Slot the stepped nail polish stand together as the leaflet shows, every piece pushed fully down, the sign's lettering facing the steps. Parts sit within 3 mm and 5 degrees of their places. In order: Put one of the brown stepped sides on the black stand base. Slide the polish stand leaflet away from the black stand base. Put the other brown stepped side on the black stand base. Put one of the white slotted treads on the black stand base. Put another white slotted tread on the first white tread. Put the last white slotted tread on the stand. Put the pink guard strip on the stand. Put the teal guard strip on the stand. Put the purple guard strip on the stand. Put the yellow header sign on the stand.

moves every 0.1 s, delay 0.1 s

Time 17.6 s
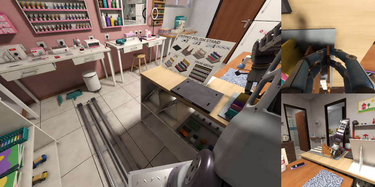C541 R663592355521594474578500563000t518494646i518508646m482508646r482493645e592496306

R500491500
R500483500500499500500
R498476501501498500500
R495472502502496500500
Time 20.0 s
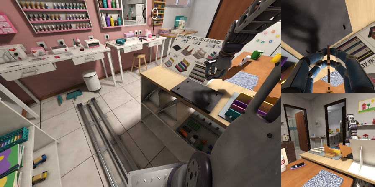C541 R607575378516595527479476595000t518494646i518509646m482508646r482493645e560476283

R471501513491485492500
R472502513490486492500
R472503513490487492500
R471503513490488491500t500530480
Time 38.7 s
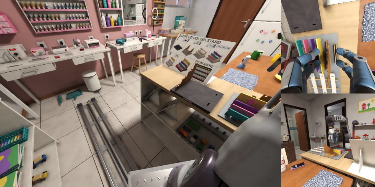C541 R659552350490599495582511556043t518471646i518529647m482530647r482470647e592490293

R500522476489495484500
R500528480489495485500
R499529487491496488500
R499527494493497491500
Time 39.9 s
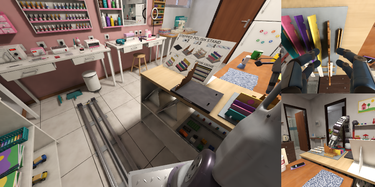C541 R660570338522594474578500563043t518471646i518529647m482530647r482470647e582484290

R507517494m500495500
R506518495t500505500i500494500m500495500r500506500
R504520497t500505500i500494500m500495500r500506500
R501520498t500505500i500494500m500495500r500506500
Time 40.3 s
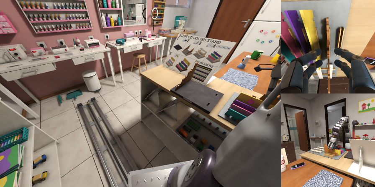C541 R663577336522594473578500563031t518476646i518523647m482524647r482477647e585485291

R500518499t500505500i500494500m500495500r500506500
R500514500t500505500i500494500m500495500r500506500
Rt500505500i500494500m500495500r500506500
R500502500t500505500i500494500m500495500r500506500
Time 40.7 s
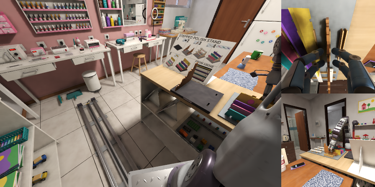C541 R663584336522594473578500563017t518482646i518516647m482519647r482484647e586487293

Rt500504500i500494500m500494500r500506500
Rt500504501i500494500m500494500r500506500
Rt500504500i500494499m500494499r500506499
Rt500505500i500494500m500494500r500506500
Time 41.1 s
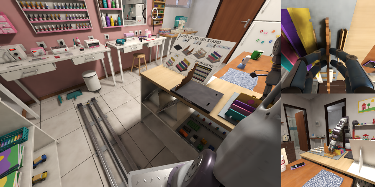C541 R663584336522594473578500563006t518488647i518510647m482512647r482490647e586487293

Rt500506500i500499499m500495500r500501499
Rt500503500m500500499
R500499500t500512493i500479489m500482490r500520489
R500492500t500523485i500463476m500466478r500536477
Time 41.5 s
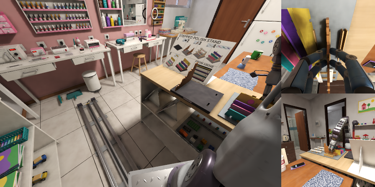C541 R663584336522594473578500563003t518491647i518510647m482510647r482490647e586487293

R500483500t500531478i500453463m500456466r500545464
R500475500501498500500i500455464m500457467r500544466
R498471500503496501500r500543466
R493470501506491501500t500529480
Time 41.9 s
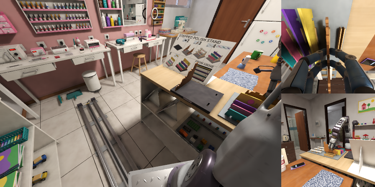C541 R663576336522594474577499564000t518493645i518508646m482508646r482493646e585485291

R488472502509487500500
R483477502511485499500
R480481503511485500500
R478486504510485500500
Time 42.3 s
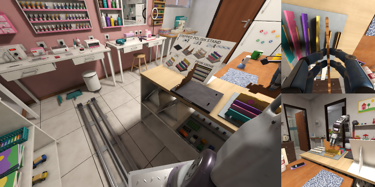C541 R657566337525596491564490576000t518493645i518508646m482508646r482493646e576479282

R478489505509484499500
R477491505509483499500
R476492505508483500500
R475494505506482500500
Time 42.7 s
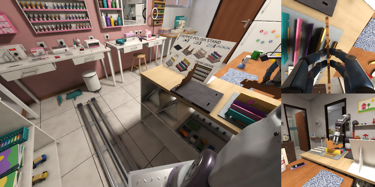C541 R648561339526596510544479587000t518493645i518508646m482508646r482493646e566474273

R474496505505482499500
R474496506502482499500
R474497506500482499500
R474498507498481498500
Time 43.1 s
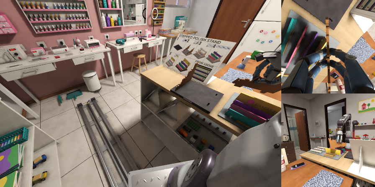C541 R637559342523595521520474594000t518493645i518508646m482508646r482493646e558472266

R474498506497481498500
R474499507496482498500
R473500507496482497500
R474502507495482496500
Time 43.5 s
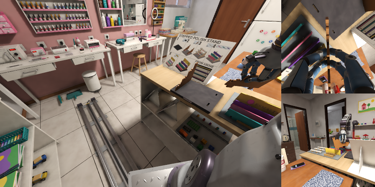C541 R626559345521595523494478597000t518493645i518508646m482508646r482493646e554471263

R475503506494483496500
R475505507492484495500
R475506507491485494500
R476509507491486493500
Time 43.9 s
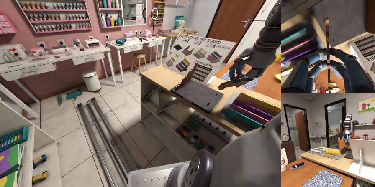C541 R616561348523596519469489594000t518493645i518508646m482508646r482493646e551471262

R477511506491486493500
R479515506490486492500
R481519506490487491500
R484524505490487491500r500542467
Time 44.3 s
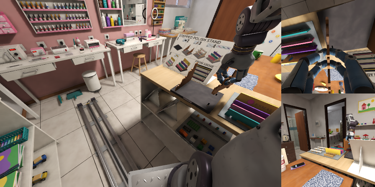C541 R607566350530595511450506587000t518493645i518508646m482508646r482493646e550471263

R487526504491488491500
R492526502493490492500
R495522500495492494500
R498516500
